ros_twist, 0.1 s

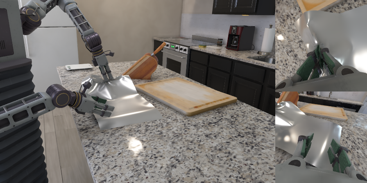R 502 203 73, 37 81 -46, 85 -49 -18, 57. L 329 535 107, 24 24 -94, 72 -70 1, 2. Camera 986 -602 476, -36 87 -33, 92 38 1

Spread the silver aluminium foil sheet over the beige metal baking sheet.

right_twist: {linear: {x: 0.000, y: 0.000, z: 0.000}, angular: {x: 0.00, y: 0.00, z: 0.00}}
right_gripper: {position: 0.057}
left_twist: {linear: {x: 0.000, y: 0.000, z: 0.000}, angular: {x: 0.00, y: 0.00, z: 0.00}}
left_gripper: {position: 0.001}
